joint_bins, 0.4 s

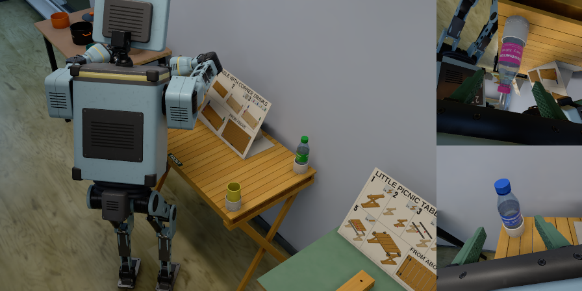R joints 115 13 -114 84 -147 87 -64, 668 -140 905, 75 -45 -49, -51 -86 1, 83. L joints 103 20 -89 38 -43 107 65, 542 155 907, -62 -59 -52, 69 -72 -1, 83. Torso joints 417. Base. Camera -1535 -625 2251, 77 11 -63, 14 -99 -1

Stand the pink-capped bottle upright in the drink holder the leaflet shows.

done
